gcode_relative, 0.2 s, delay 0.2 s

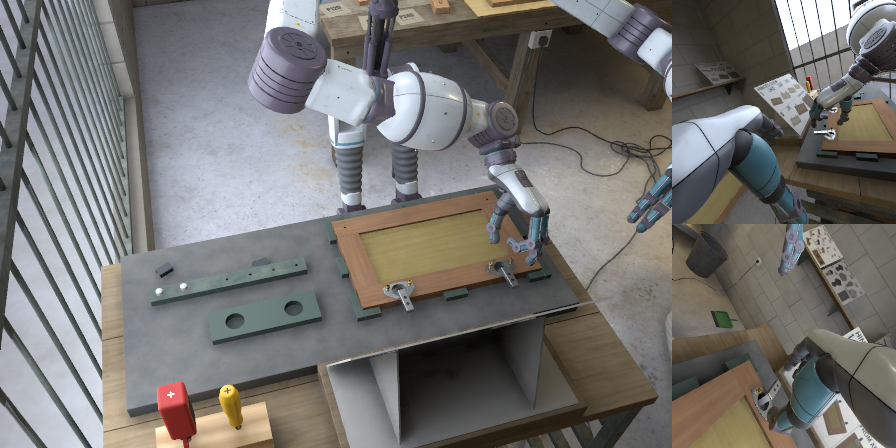R 675 54 117, 31 -27 -91, 90 39 19, 50, tips 24 15 152, 24 107 155, 7 65 131. L 712 318 191, -4 -42 -91, -55 76 -33, 119, tips 21 14 152, 30 -130 154, 6 -130 154. Base. Camera 1407 -522 1078, -67 18 -72, 26 96 0

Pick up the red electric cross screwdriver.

T1 G91 G1 X0.0 Y0.0 Z0.0 A0.0 B0.0 C0.0 S119.0
T1 M100 (thumb) -1.3 -0.8 0.2
T1 M100 (index) 1.0 0.5 -0.1
T1 M100 (middle) 0.2 7.5 -0.2
